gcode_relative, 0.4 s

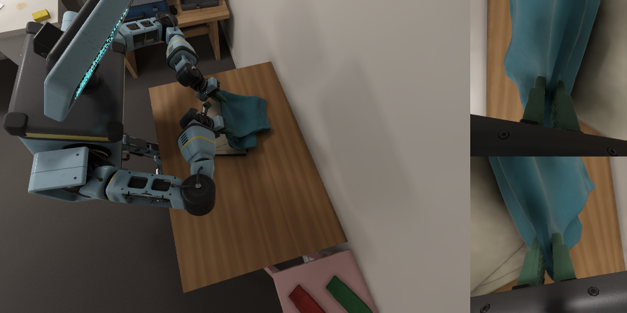R 505 -34 887, 64 8 -76, 77 -4 64, 11. L 502 132 888, 64 -15 -75, -76 2 -65, 10. Base. Camera 466 -478 1763, 6 34 -94, 99 -15 0

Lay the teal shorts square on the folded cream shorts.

T1 G91 G1 X-38.9 Y1.3 Z-26.6 A-0.2 B-2.4 C0.0 S5.6
T2 G91 G1 X-38.7 Y1.3 Z-26.0 A0.1 B-2.8 C0.0 S5.8
